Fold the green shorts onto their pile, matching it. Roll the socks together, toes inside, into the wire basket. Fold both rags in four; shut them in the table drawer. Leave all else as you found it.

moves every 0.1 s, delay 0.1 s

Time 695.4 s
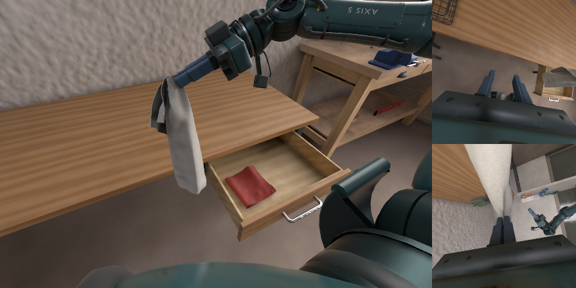C543 R480538336413545480523500403003e597516317 L393545277496585553588477542038e374524180 E471543

hold
hold
hold
hold
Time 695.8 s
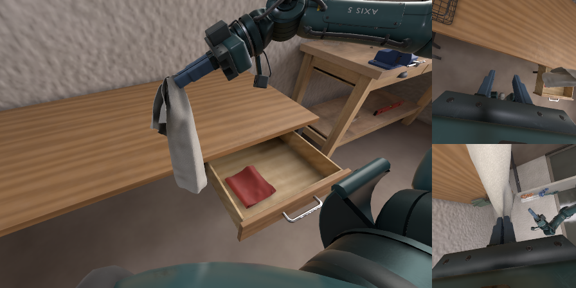C543 R480538336413545480523500403003e597516317 L393545277496585553588477542038e374524180 E471543

hold
hold
hold
hold
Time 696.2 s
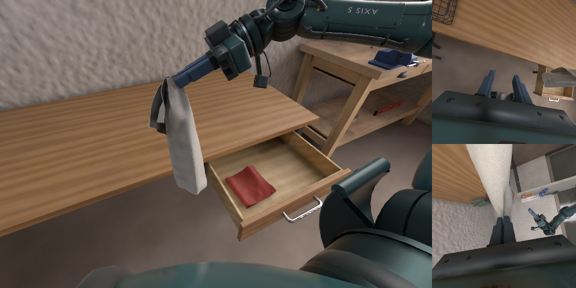C543 R480538336413545480523500403003e597516317 L393545277496585553588477542038e374524180 E471543

hold
hold
hold
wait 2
R499500501500501500500 L504500505502501500500
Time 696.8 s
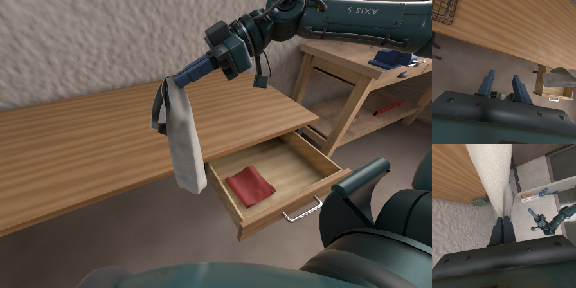C543 R480538336413545480523500403003e597516317 L393545277496585553588477542038e374524180 E471543

R498500503500502500500 L509500510504502500500
R497500506500504500500 L514501516506503500500
R496500508500505500500 L517501521507504500503
R496500507500505500500 L519501523508505500500
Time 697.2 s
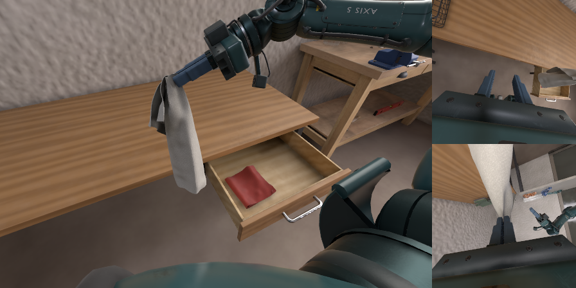C543 R479538338412545483519500402003e596516317 L397545282498581558589475538038e374523182 E471543

R496500508500505500500 L520500523509505500500
R496500507500505500500 L520500523509504500500
R496499508500505501500 L519500523509504500500
R496500508500505500500 L519500524509505499500
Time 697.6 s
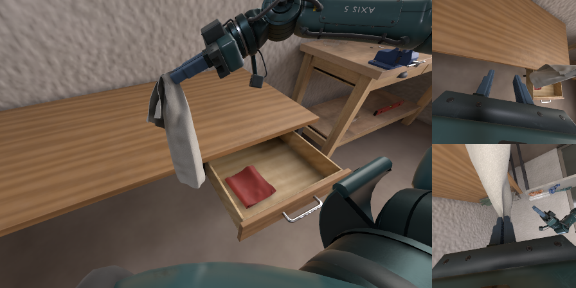C543 R477538341412545490512500401003e595514317 L406546292502574567591471529041e373519187 E471543

R496500508500505500500 L519500523509505499500
R495500507500505500500 L519500523509505500500
R496500507500505500500 L520500523509504500500
R496499508500505500500 L520500523509504500500
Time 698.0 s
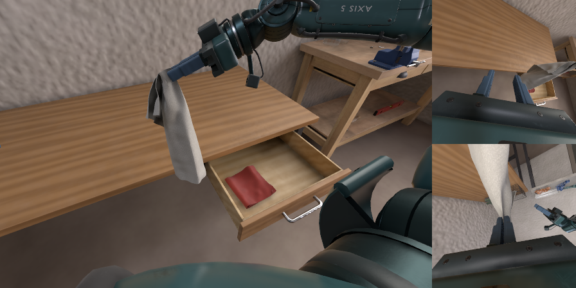C543 R475538344411545496505500400003e594512317 L414546302508565576593468518041e372516194 E471543

R496500508500504500500 L520500522509505500500
R496500508500505500500 L519500522509505500500
R496500508500505500500 L519500523509505500503e500494522
R496499507500505500500 L519500523509504500500e501495524
